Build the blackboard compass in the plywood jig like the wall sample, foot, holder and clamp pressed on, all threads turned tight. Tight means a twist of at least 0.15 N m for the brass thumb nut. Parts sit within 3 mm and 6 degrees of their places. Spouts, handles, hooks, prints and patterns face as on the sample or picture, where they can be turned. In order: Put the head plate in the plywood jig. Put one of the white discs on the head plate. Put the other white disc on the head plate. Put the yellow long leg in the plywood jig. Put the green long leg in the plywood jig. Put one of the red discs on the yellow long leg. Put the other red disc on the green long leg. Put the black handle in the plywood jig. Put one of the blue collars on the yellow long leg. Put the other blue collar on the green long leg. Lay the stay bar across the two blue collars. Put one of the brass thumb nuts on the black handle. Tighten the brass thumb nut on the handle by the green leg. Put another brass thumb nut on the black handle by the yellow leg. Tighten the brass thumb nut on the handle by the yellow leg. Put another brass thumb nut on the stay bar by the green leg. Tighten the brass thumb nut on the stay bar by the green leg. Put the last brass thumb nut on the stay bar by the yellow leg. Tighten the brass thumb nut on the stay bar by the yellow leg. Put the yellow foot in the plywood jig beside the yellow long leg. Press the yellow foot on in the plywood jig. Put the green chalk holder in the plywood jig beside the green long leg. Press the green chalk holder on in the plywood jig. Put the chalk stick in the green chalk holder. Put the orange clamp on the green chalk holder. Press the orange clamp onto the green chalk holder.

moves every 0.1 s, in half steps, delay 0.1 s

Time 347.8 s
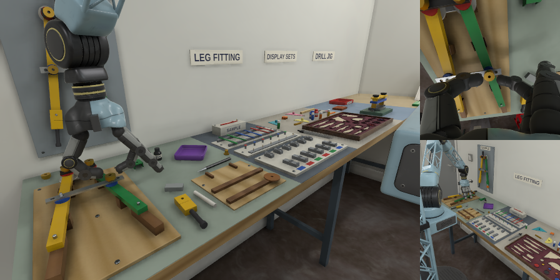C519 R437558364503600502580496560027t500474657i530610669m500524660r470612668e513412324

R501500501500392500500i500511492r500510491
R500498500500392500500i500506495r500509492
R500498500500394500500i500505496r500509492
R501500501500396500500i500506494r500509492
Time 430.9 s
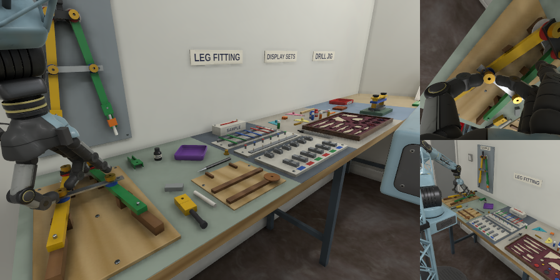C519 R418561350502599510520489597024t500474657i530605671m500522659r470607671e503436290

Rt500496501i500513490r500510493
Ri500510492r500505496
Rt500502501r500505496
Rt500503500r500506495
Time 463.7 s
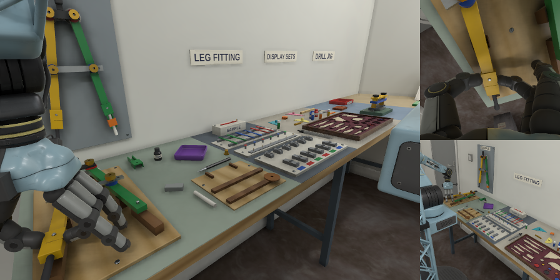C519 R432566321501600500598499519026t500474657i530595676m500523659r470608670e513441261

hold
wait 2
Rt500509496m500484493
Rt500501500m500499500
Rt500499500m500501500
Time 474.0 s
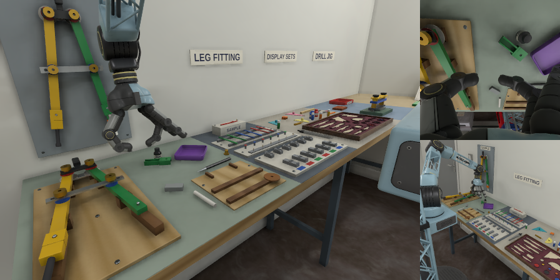C519 R447553394510599491580498559037t500466657i530625657m500526660r470624657e498434314

Rm500495500
Rt500505500m500495500
Rt500504500m500495500
Rt500504500m500495500
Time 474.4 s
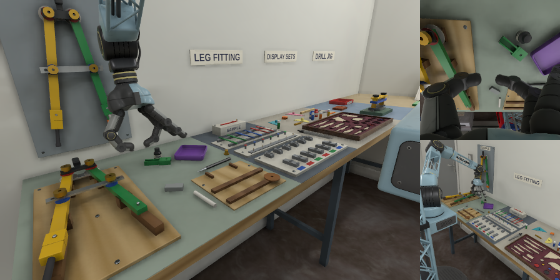C519 R447553394510599491580498559025t500471658i530625657m500520660r470624657e498434314

Rt500505500m500495500
Rt500505500m500495500
Rt500505500m500495500
Rt500505500m500495500
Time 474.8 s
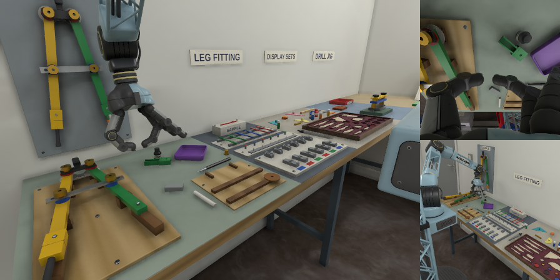C519 R447553394510599491580498559013t500477658i530625657m500513660r470624657e498434314

Rt500505500m500495500
Rt500505499m500496500
Rt500505499m500497500
R501498501500498500500t500501499m500507500
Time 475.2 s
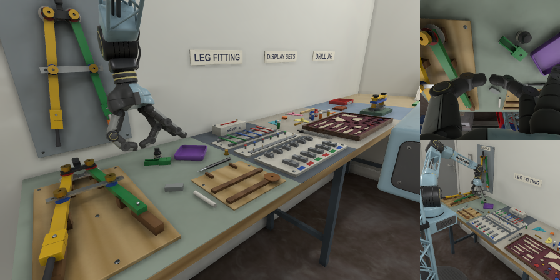C519 R447553394510599491580498559004t500482659i530625657m500508660r470624657e498434314

R501498501500492500500t500496500m500512500
R503500503500484500500t500492500m500514500
R503500503501472501500t500489500m500513500
R506500506501458501500t500488501m500512500
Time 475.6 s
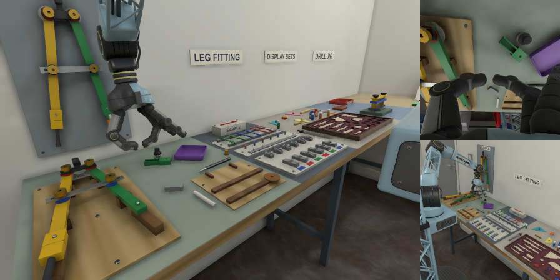C519 R447553394510599492576498565018t500479658i530625657m500520660r470624657e499433314

R507498507501442501500t500490501
R507500510501432501500t500494501e509482506
R507500510500428503500t500497500e511480506
R509498508500426503500t500499499e514474508
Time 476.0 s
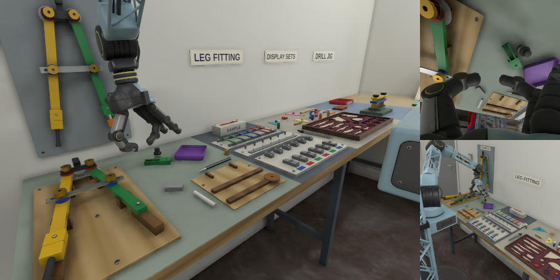C519 R449553396512599497542498591038t500468659i530625657m500529660r470624657e501429316

R510498510500424503500e517470514
R509498511500422503500e520468517
R509500511500422503500e520468520
R509500511500424503500
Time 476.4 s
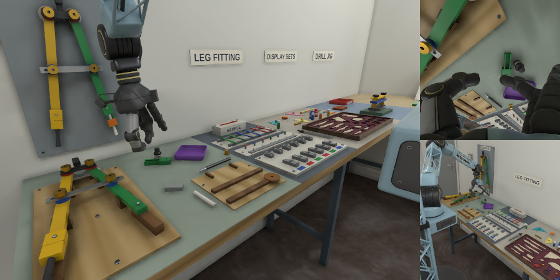C519 R450553398510600502488499599039t500468657i530625657m500530660r470625657e505423319

R510498510499424501500
R511498511499424501500
R509498511499424501500
R509498511499424501500e523470536
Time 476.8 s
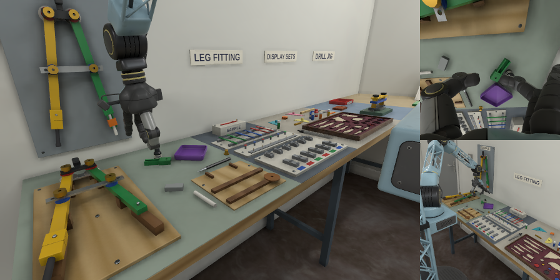C519 R452553400507600505443499582039t500468657i530625657m500530660r470625657e508417324

R509500511499424501500e523472539
R510500513496424501500e525474544
R510498513496424501500
R510498513497424500500
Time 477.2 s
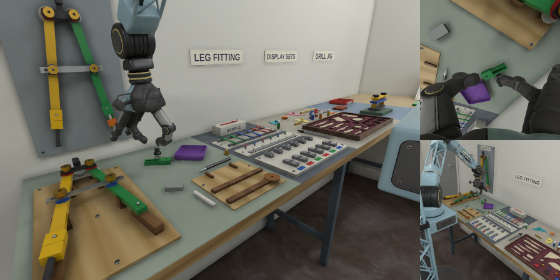C519 R454553402502600506409499540039t500468657i530625657m500530660r470625657e513411332

R509498511497424500500
R509500511497424500500
R509500514497424500500
R510498513499424499500e523488545
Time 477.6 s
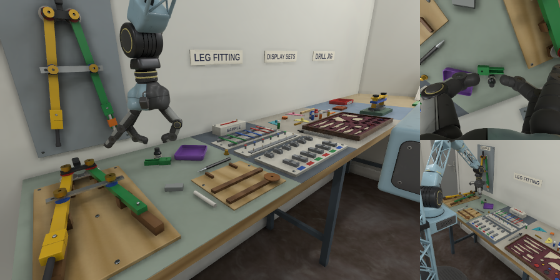C519 R455553405499600504402500480039t500468657i530625657m500530660r470625657e521406346

R509500511499424499500e520492542
R509500511499424499500e520494542
R509500514499424499500
R510498513499424499500
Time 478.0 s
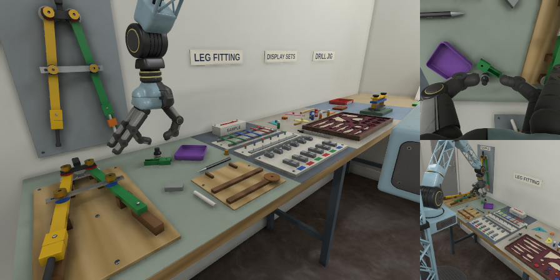C519 R457553407498600503423500437039t500468657i530625657m500530660r470625657e524405352

R509498511499424496500
R509502511500424497500
R506510511500428497500
R507520510499436499500e505510532
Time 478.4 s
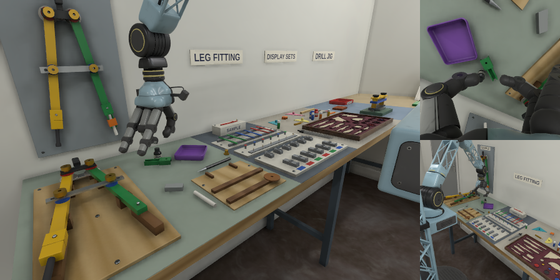C519 R459553410499600501474501404039t500468657i530625657m500530660r470625657e529404363

R504534507499448499500e495516528
R504540504500464500500e490520524
R503534503501482499500e490518516
R501522501e493512507
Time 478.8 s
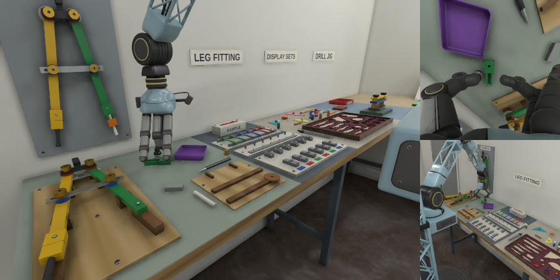C519 R460559411500600501505501400039t500468657i530625657m500530660r470625657e528407368

Re497504503
R500502500
hold
hold
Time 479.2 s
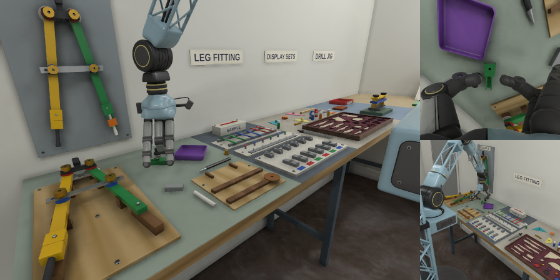C519 R460562411501600501508501400039t500468657i530625657m500530660r470625657e527409369

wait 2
R500506500
R499514501499500501500
R499526501
R500534503
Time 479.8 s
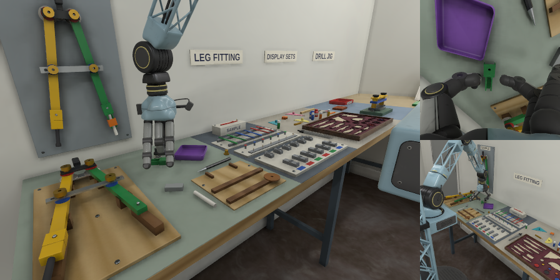C519 R460563411500600501508501400039t500468657i530625657m500530660r470625657e527409369

R497540500
R497536500
R500528500
R500518500
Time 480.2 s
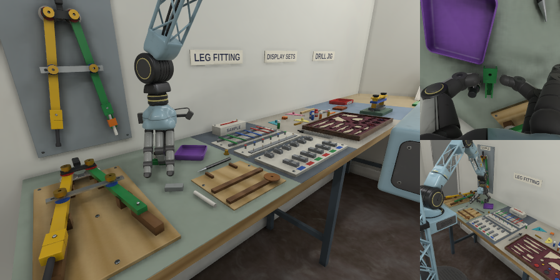C519 R459571412500600500508500400039t500468657i530625657m500530660r470625657e524414372

R500508500
hold
hold
hold
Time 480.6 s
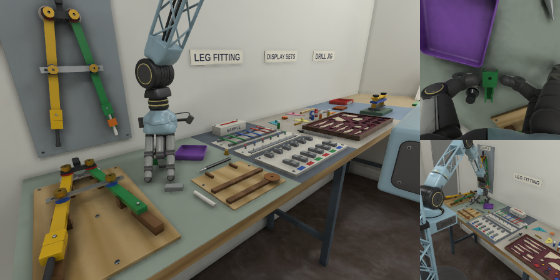C519 R459573412500600501508501400039t500468657i530625657m500530660r470625657e523415373

Rt500504501m500496500
Rt500506501m500495500
Rt500505500m500495500
Rt500504500m500495500
Rm500495500
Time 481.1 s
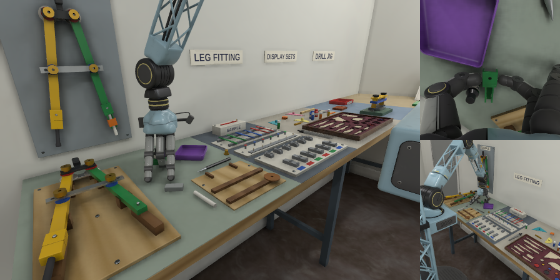C519 R459573412500600501508501400029t500473658i530625657m500525660r470625657e523415373

Rt500503500m500495500
Rt500501499i500499501m500496498r500499501
Rt500504497i500495504m500491495r500496504
Rt500506496i500491507m500487493r500491507
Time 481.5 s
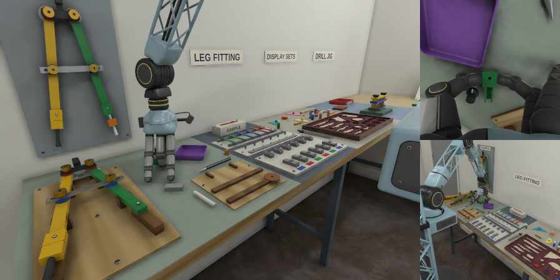C519 R459573412500600501508501400026t500473658i530624657m500522660r470624658e523415373

Ri500492506m500488494r500491507
R500496500t500508497i500492506m500487495r500492506
R501488501t500508497i500492506r500492506
R501472501500500500500i500492505r500492505e508484489
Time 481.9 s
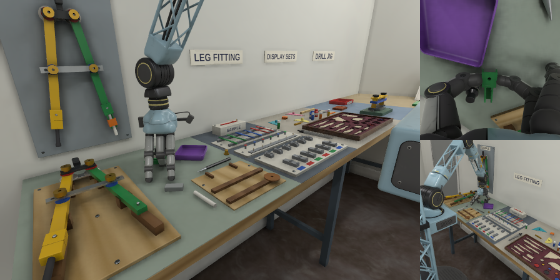C519 R459573411500600500508500400024t500474657i530615665m500521659r470615665e523415373

R500452500500502500500i500492505m500487494r500492505e515472481
R500434492500514500500i500492505r500492505e521462470
R501424479500536500500i500492505r500492505e522454454
R504430467500556500500i500492505r500492504e515456442
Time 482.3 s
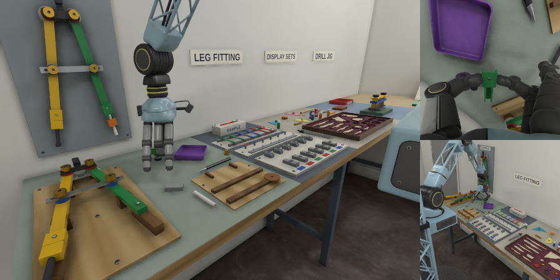C519 R460562411500600500501500400024t500474658i530605671m500521660r470605672e526410369

R504450459500568500500
R505474458499574499500i500496502r500496502
R505490458499578499500r500496502
R505496458499578499500
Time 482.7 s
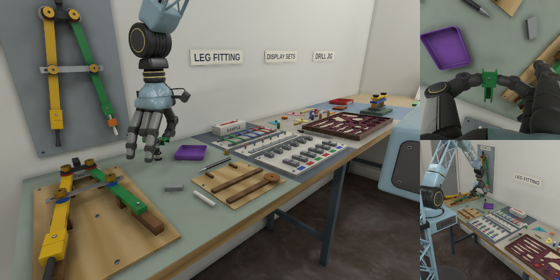C519 R460553402500600500453500412024t500474658i530598675m500521660r470598675e528402358

R504498456499576499500e485496438
R504500456499576499500i500499500e485498438
R505500455501576499500
R505500458501576499500i500498500
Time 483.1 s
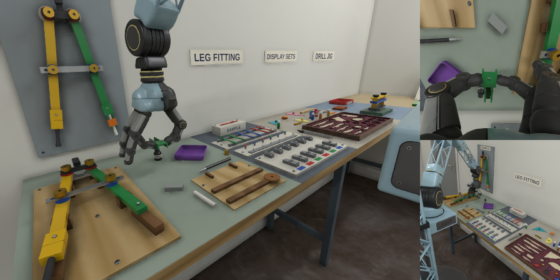C519 R461553393500600500414500450024t500474658i530596676m500521660r470595676e526401346

R506500456500576500500
R505500458500578500500
R505500458499578499500
R504500456499576499500e491504438
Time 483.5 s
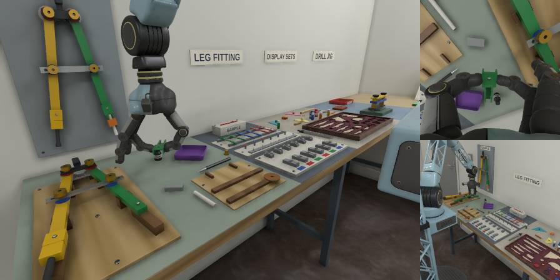C519 R462553385500600500400500503024t500474658i530594676m500521660r470595676e524401334

R505500458500576500500e491504435
R505500455500576500500e493504435
R504500456500578500500
R505500458500578500500
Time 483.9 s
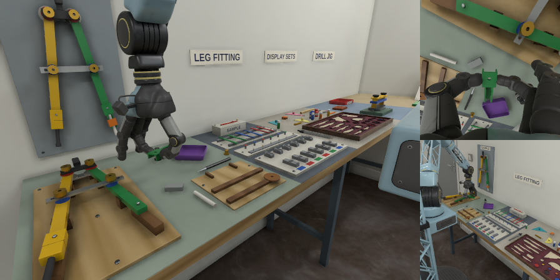C519 R463553375500600500416500555024t500474658i530595676m500521660r470595676e522401321

R504500456500576500500
R504500456500576500500
R505500458500578500500e499514432
R506500456500578500500
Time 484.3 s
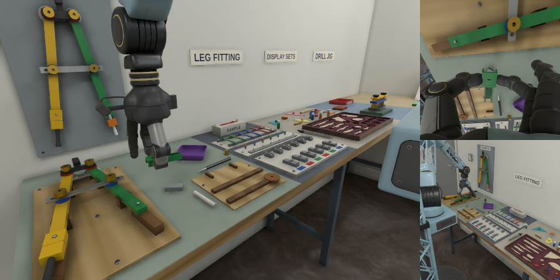C519 R464553366500600500465500594024t500474658i530595676m500521660r470595676e522403306

R505500455500576500500
R504500456499576499500
R505500458499576499500e502520435
R505500458500576500500
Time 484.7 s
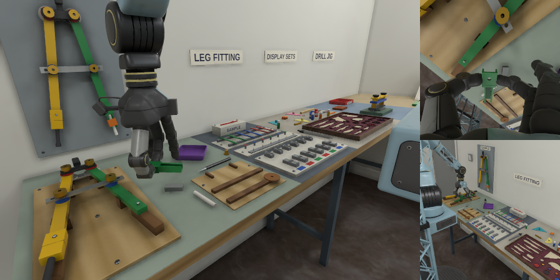C519 R465553357500600500512500599024t500474658i530595676m500521660r470595676e523406296

R505500458500574500500
R504504462500566500500
R504510470500554500500
R503516480500538500500e495522468
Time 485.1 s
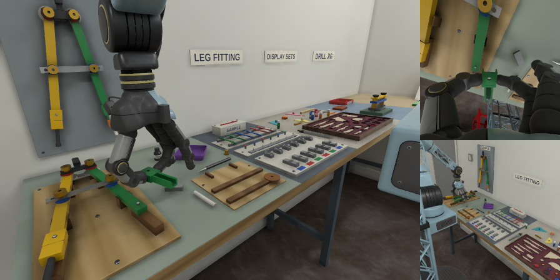C519 R465553349500600500559500581024t500474658i530595676m500521660r470595676e524409284

R501518490500520500500
R499516496
R500508500500502500500
hold
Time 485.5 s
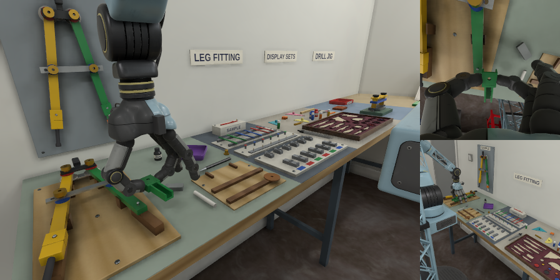C519 R466557347500600500569500573024t500474658i530595676m500521660r470595676e523413279

hold
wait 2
R497502494499500499500
R491506489
R481512479499502496500
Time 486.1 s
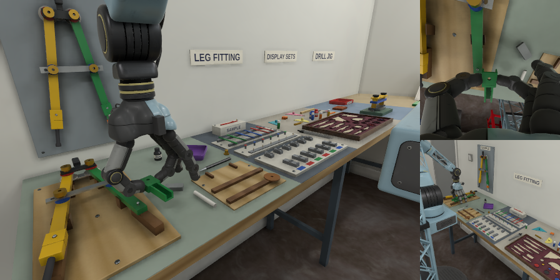C519 R465557346500600500569500572024t500474658i530595676m500521660r470595676e522414279

R477516472499502496500
R480520478499500496500
R490522487
R496520496
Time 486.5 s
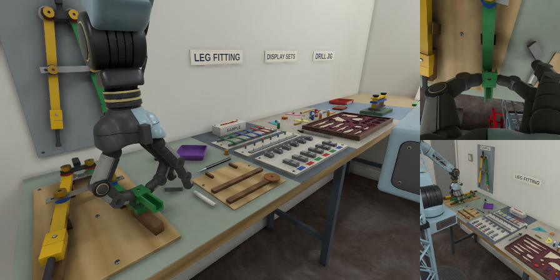C519 R461560342503600499570499572024t500474658i530595676m500521660r470595676e520417277

R499518499
R500516500
R500514500e493512496
R500512500
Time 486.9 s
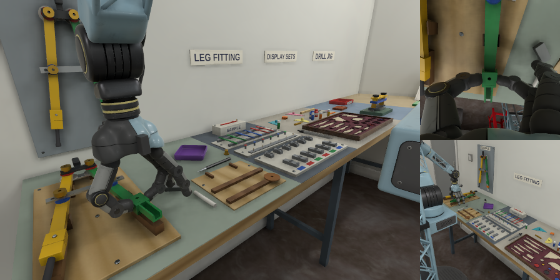C519 R461564342503600499570499572024t500474658i530595676m500521660r470595676e518420277

R500512500
R501508501
hold
hold
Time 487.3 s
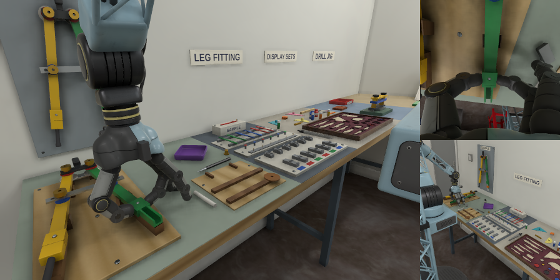C519 R461566342503600499570499572023t500474657i530595676m500521660r470595676e517422277

R500500500
Rt500506498m500490496
Rt500502499m500496498
Rt500499500m500500501
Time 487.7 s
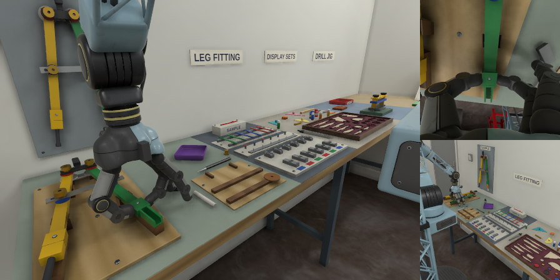C519 R461566342503600499570499572024t500474658i530595676m500521660r470595676e517422277

Rm500501500
Rt500499500
Rt500499500m500501499
Rt500497500i500502499m500503500r500502499
Rt500496500m500504500
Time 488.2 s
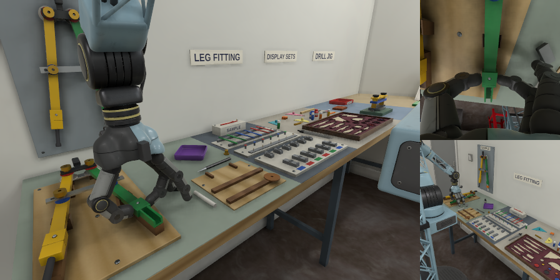C519 R461566342503600499570499572027t500472658i530595676m500523660r470595676e517422277

hold
Rt500499500i500513493r500514492
Rt500501500i500516491r500517490
Ri500520488r500516490
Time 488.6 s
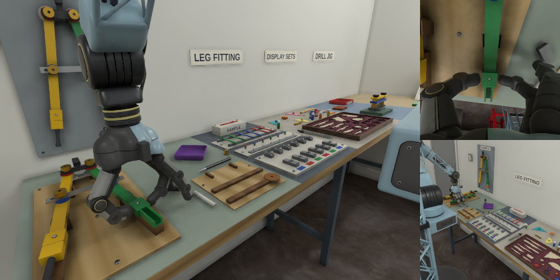C519 R461567342503600499570499572034t500469657i530603672m500527660r470604672e517422277

Rr500514490
Ri500510493r500512491
Ri500507494
R500496500501500501500r500504496
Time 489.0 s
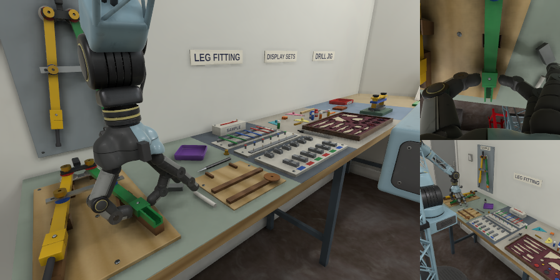C519 R461567342503600499570499572033t500470657i530620661m500527660r470622660e517422277

R499494501501500504500i500503497r500502498
R497494500
R497494500501500504500i500501499
hold
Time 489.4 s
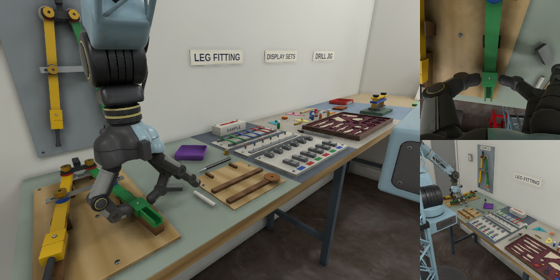C519 R460566342501600499570500572033t500470657i530624657m500527660r470624657e517421277

hold
hold
hold
Rt500502501m500498500
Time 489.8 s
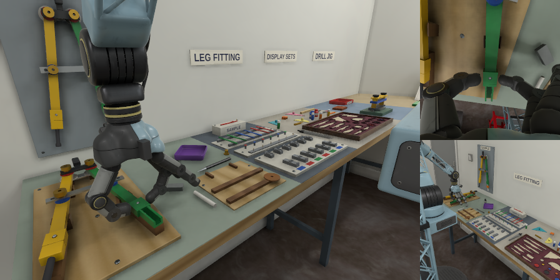C519 R460565342500600500570500572033t500470657i530624657m500527660r470625657e518420276

Rt500505501m500495500
Rt500505500m500495500
Rt500504500m500495500
Rt500501499i500500501m500495498r500499501
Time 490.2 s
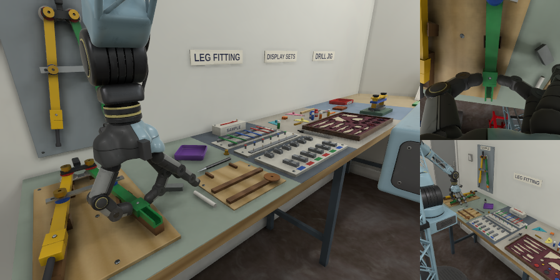C519 R460565342500600500570500572026t500474658i530624657m500523661r470625657e518420276

Rt500509495i500496504m500483491r500494505
Rt500516491i500493506m500473484r500493506
Rt500518490i500493506m500471482r500492506
Rt500519490i500492506m500470482r500492506
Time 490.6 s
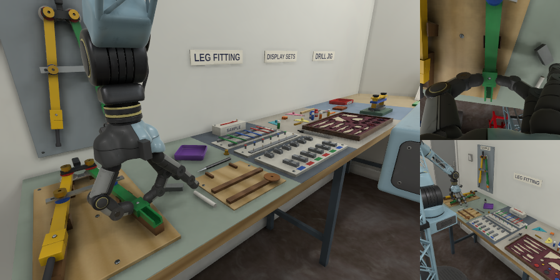C519 R460565342500600500570500572022t500476657i530620661m500521659r470619661e518420276

Ri500492506r500492506
Ri500492506r500492505
Ri500492505m500470481r500492505
Ri500492505r500492505
